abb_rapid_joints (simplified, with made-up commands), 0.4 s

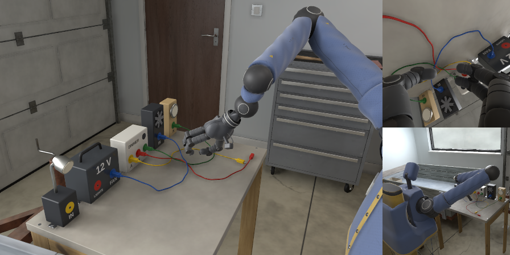R joints 126 41 -117 136 -66 -24 129, 709 -149 98, 64 9 -76, 44 78 46, 38, tips 0 -31 158, 15 30 160, -15 30 160. Torso joints 473. Base. Camera 254 779 667, 41 -81 -42, -89 -46 2
MoveAbsJ [125.5,40.7,-116.9,135.9,-65.5,-23.9,128.5], v10, fine, tool0;
g_MoveTo 38.1;
Set_thumb [0.0,-31.0,158.2];
Set_index [15.2,29.6,159.8];
Set_middle [-15.2,29.6,160.0];
Set_torso [473.2];
Set_base [0.0,0.0,0.0];

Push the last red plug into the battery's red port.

MoveAbsJ [131.1,48.0,-118.5,138.1,-72.2,-7.4,145.8], v300, fine, tool0;
g_MoveTo 37.6;
Set_thumb [0.0,-31.2,158.9];
Set_index [15.2,29.3,159.7];
Set_middle [-15.2,29.9,159.9];
